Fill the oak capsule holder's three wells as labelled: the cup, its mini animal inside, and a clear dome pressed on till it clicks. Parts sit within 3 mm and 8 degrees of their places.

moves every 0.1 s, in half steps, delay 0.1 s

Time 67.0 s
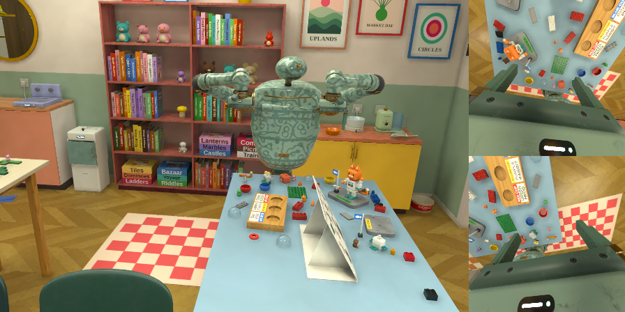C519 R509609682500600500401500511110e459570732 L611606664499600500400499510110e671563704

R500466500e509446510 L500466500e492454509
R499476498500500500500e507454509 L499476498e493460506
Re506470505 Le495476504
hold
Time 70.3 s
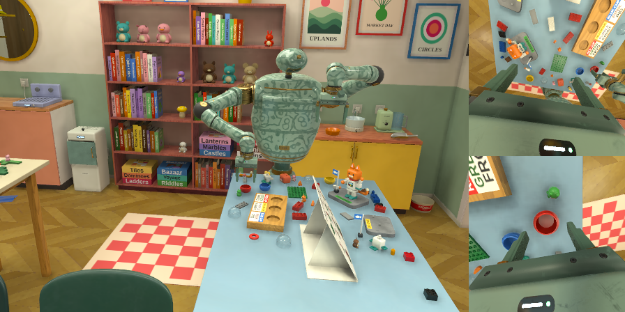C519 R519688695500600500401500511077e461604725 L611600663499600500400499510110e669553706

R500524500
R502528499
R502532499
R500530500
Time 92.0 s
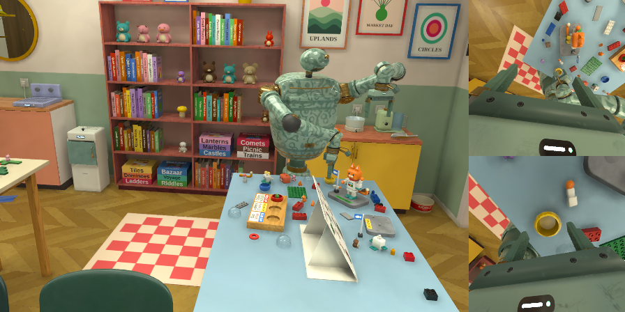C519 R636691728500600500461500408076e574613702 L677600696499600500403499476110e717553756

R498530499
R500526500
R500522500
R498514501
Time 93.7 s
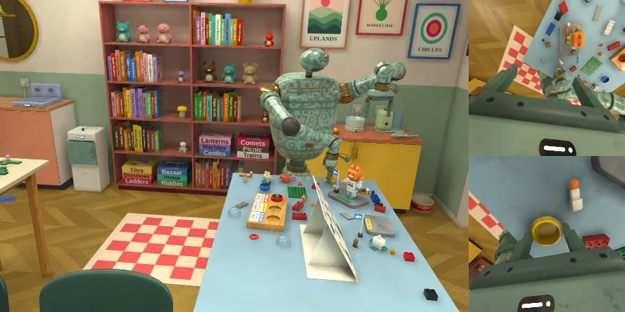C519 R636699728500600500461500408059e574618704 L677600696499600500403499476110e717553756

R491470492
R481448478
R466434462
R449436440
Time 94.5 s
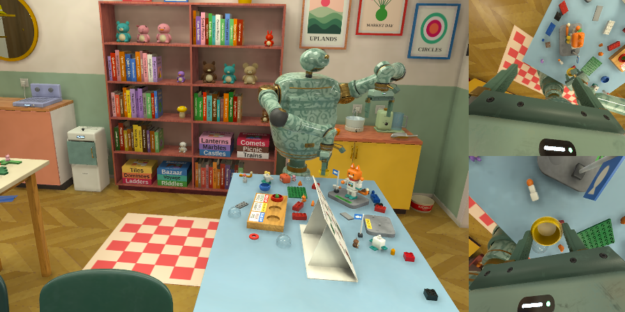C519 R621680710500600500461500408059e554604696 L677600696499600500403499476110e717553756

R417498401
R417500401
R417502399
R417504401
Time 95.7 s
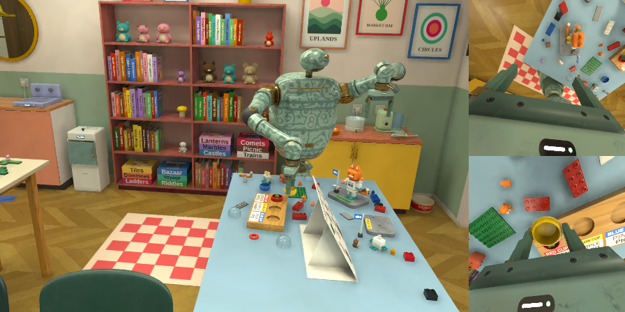C519 R567680647501600501461501408059e523605701 L677600696500600500403499476110e717553756

R432526438
R453524459
R472520477
R489512491
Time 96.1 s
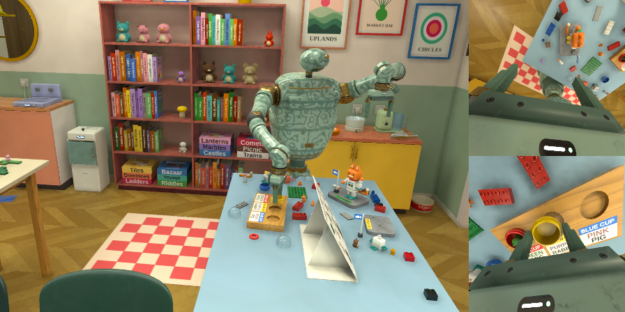C519 R552685634501600500461501408059e530610700 L677600696500600500403499476110e717553756

R498506499501500502500
R500502500
hold
hold
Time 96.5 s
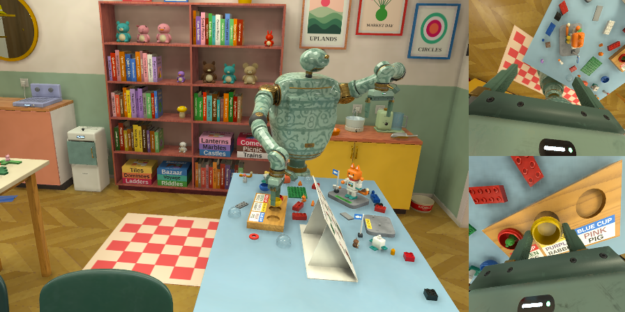C519 R550686633500600500461500408059e532611699 L677600696500600500403499476110e717553756

hold
R502508499
R502516499
R502524499
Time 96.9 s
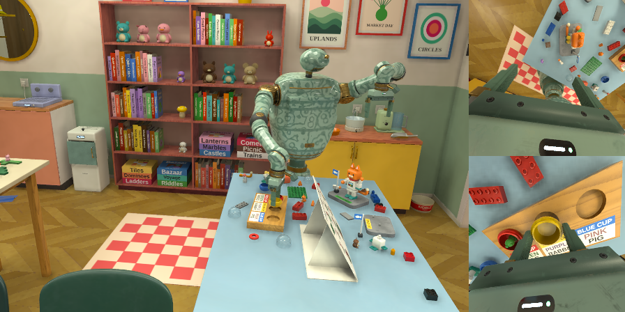C519 R551687633500600500461500408059e533611699 L677600696500600500403499476110e717553756

R501526498
R501524498
R500520500
R500514500
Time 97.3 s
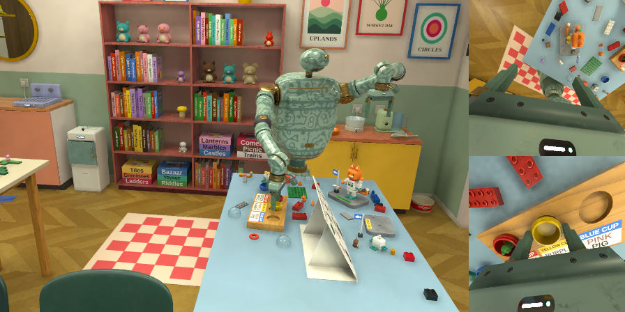C519 R551692632500600500461500408059e538615699 L677600696500600500403499476110e717553756

R500510500
hold
R500506500500498500517
hold
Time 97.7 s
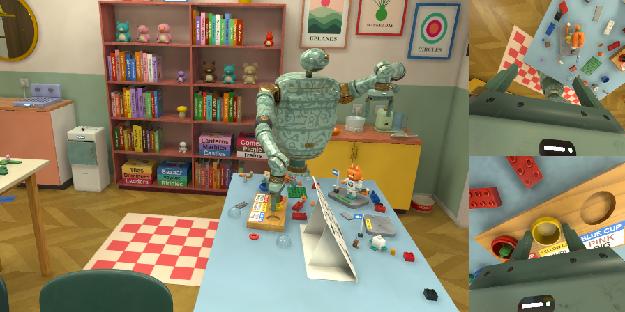C519 R551693632500600500461500408065e539615699 L677600696500600500403499476110e717553756

R500504500
hold
hold
hold
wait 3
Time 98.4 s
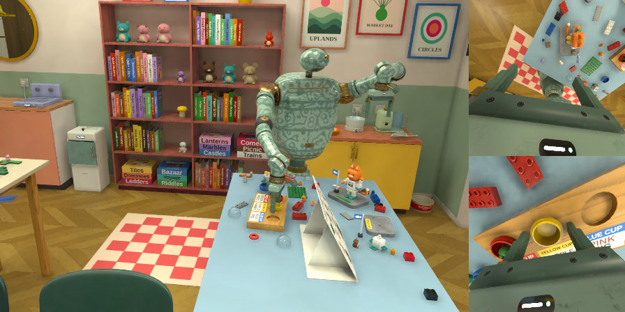C519 R551694632500600500462500408076e539616700 L677600696500600500403499476110e717553756

R499502498
hold
hold
hold
R501488502 L500516506500506500460
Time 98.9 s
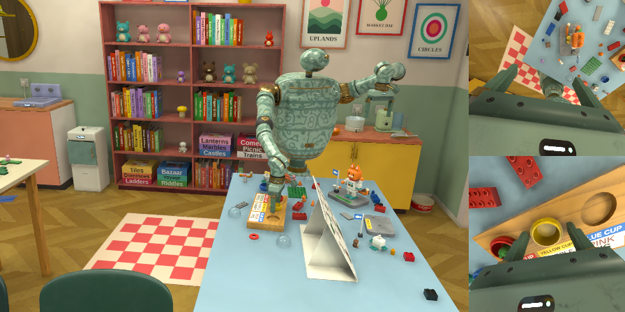C519 R551694632500600500462500408076e540616699 L677600696499600500403499476110e717553756

R502470508 L498536513502514499460
R509452524e423456506 L496564522502524499460
R518444547 L494584529499532498463
R526452576 L493600535498536501500
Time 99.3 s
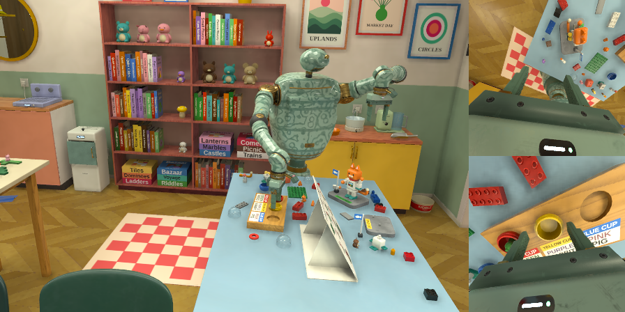C519 R552688634499600500462500408076e530611700 L676607698500600501401500485064e720557756

R533468594 L494608537500540500500
R528484582 L494610537500542500500
R520496555 L493608535500542500500
R510500528 L493610535500540500500
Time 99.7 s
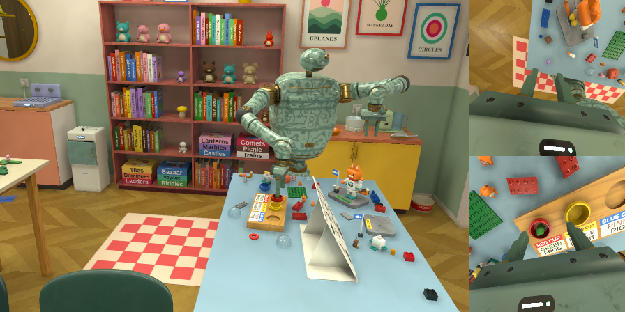C519 R558680653499600500462499408076e513604705 L675632706500600500402500519036e728574756

L493610535501540502500
L494608537501542502500
L494608537500542500500
L492610538500540500500
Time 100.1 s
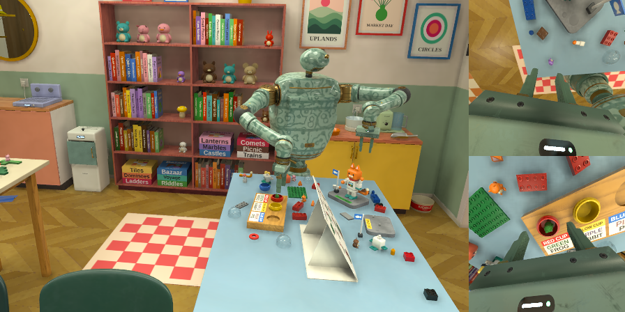C519 R559680655500600500462500408076e513604705 L674653713500600500410500544036e730586757

L492608538500540500500
L495600533500538500500
L496588528498534501500
L496566522498524501500
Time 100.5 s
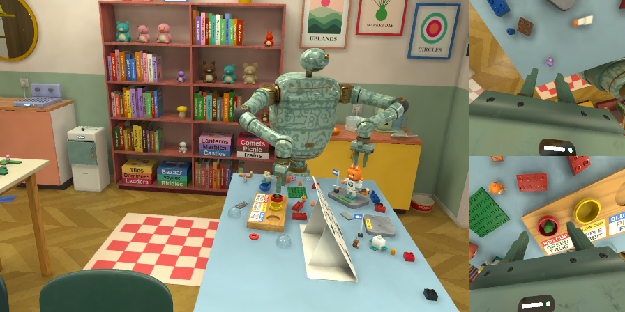C519 R559680655500600501462500408076e513604705 L672678721500600501430500571036e730603758

L498542515500514500500
L498520507500506500500
hold
hold
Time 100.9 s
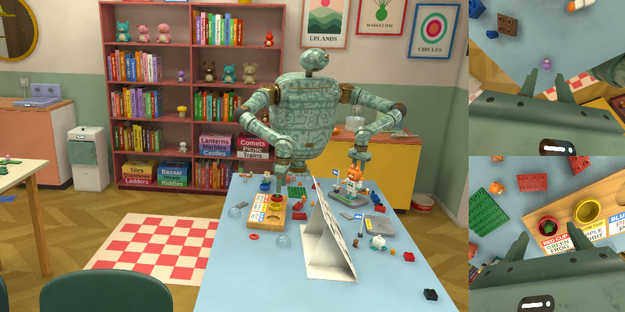C519 R559680655500600501462500408076e513604705 L672685724500600500437500577036e730607759

L500500500500500500500
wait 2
L500510500500496500500
L500520500500492500500
L501530502500488500500
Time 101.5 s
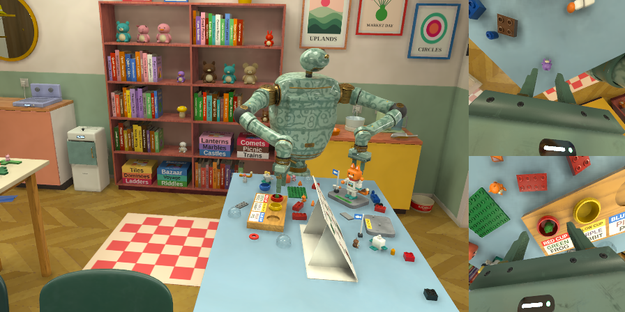C519 R559680655500600501462500408076e513604705 L672686723500600500435500576036e729608759

L502536501500486500500
L502534499498488501500
L500528500
L498518501500498500500
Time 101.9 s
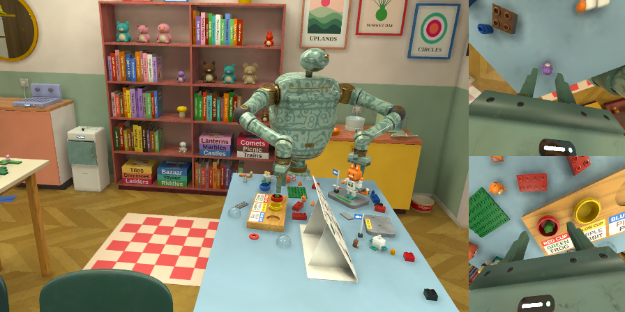C519 R559680655500600501462500408076e513604705 L672692723500600500429500571036e729611759

L500512500
hold
L501504502
L499502502500500500477
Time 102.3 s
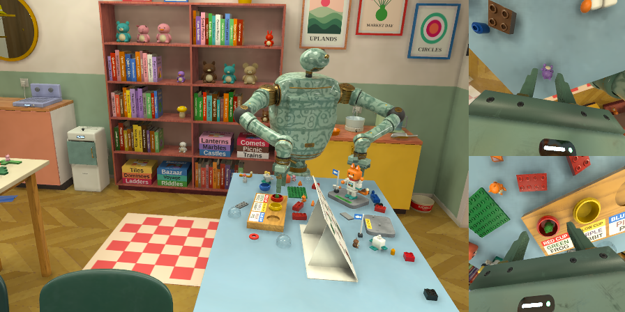C519 R559680655500600501462500408076e513604705 L672695723500600500429500570036e728612759

hold
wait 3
L500502500500500500493
L500502500500500500504
hold
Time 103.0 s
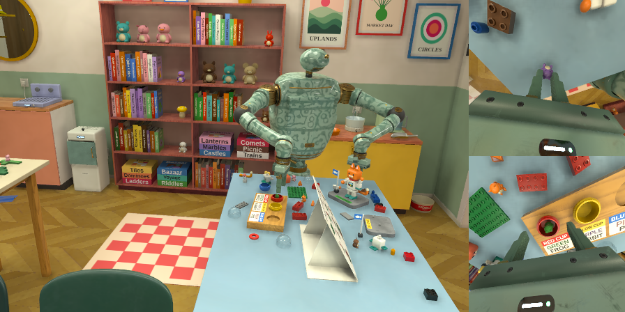C519 R559680655500600501462500408076e513604705 L672695723500600500429500570017e728612759

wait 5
L501502502
hold
hold
hold
R484502496 L498490499
R462502492 L492474494
R431502485 L479450483
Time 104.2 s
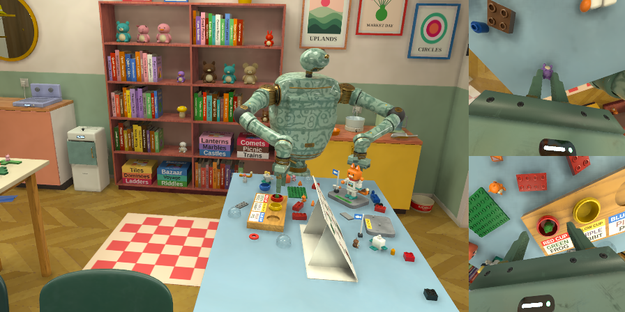C519 R557680654500600501462500408076e511604706 L672693723500600500429500570017e728611758

R406502477 L464432471
R399502475 L450420458500500500500
R407502479e471490517 L439416449
R433502484 L433414442
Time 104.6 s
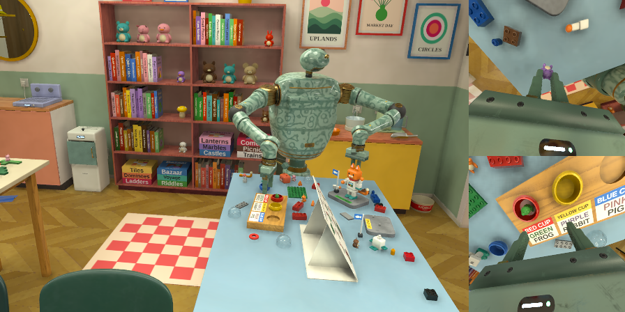C519 R538680650500600501462501408076e504604710 L663678716500600500429500570017e722602748

R459502489 L433414442
R480502497 L433414442
L434416444
L437422447
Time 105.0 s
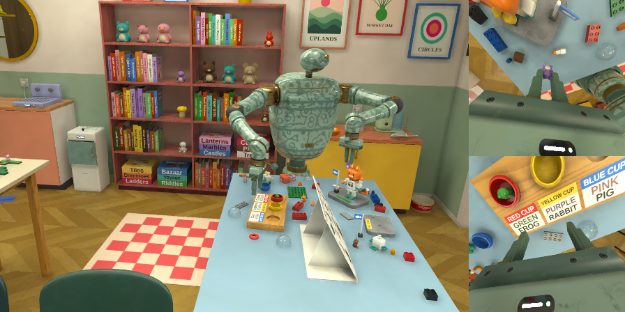C519 R530680648500600501462501408076e503603711 L651661705500600500429500570017e713593739

L445434453
L459452466
L476472480
L490488493
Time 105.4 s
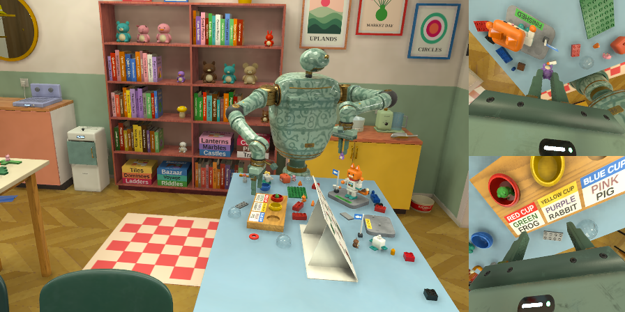C519 R530680648500600500462500408076e503603711 L638646695500600501429500570017e700583731

L499498498
R500502500
hold
hold
